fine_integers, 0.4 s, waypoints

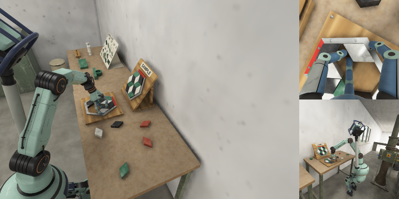R 363 358 41, 32 -31 -90, -95 -3 -32, 46, tips 0 -15 146, 54 31 146, -13 8 147. Base. Camera 278 -595 871, 33 70 -63, 91 -41 3
36346,35778,4087,-21377,21788,-7165,4558,0,-1490,14646,5371,3100,14632,-1307,826,14680,0,0,0

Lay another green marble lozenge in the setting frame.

36331,35683,6677,-21377,21787,-7165,4544,0,-1492,14654,5330,3090,14636,-1296,791,14702,2,14,-1
